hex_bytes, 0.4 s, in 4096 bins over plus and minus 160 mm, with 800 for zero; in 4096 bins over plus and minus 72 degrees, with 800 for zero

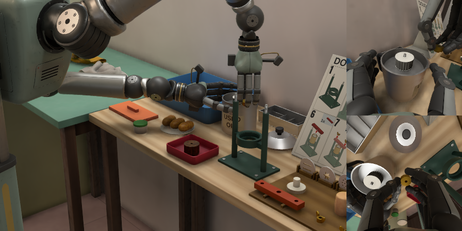R 202 599 1559, -1 100 -4, -1 -4 -100, 19, tips 0 -15 145, 23 10 145, 0 21 148, -23 9 145. L 171 639 1648, 98 12 -18, -18 1 -98, 122, tips 0 69 146, 23 -68 147, 0 -71 147, -23 -68 147. Base. Camera 1584, -1 38 92, 100 2 0

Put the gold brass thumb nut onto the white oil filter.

7CB6226E480F84C3D3F708008008008008008008008008008008008007F98008488008008003668007618068008868078008B880680086F804800800800
